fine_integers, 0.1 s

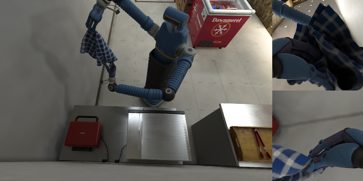R 743 -138 1707, 43 -34 -84, 79 59 17, 0, tips 15 28 144, 25 43 143, 5 43 144, -10 42 138. L 742 -79 1448, 11 -38 92, 88 47 9, 48, tips 15 -10 144, 24 -73 142, 6 -73 142, -8 -31 70. Camera 1007 640 2267, -30 -37 -88, -77 64 0
74317,-13813,170710,12087,22641,-1307,45,1486,2790,14434,2492,4319,14324,465,4349,14351,-1050,4189,13779,74191,-7880,144772,2921,3043,-10454,4817,1500,-992,14399,2400,-7308,14243,602,-7310,14235,-848,-3104,7025

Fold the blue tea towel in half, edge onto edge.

74280,-13828,170739,12081,22634,-1321,0,1741,6225,13942,1733,2585,13266,513,3306,13670,-1039,4213,13705,74416,-8211,144702,2905,2920,-9100,4811,1508,-977,14399,2399,-7327,14247,599,-7317,14230,-850,-3099,7029
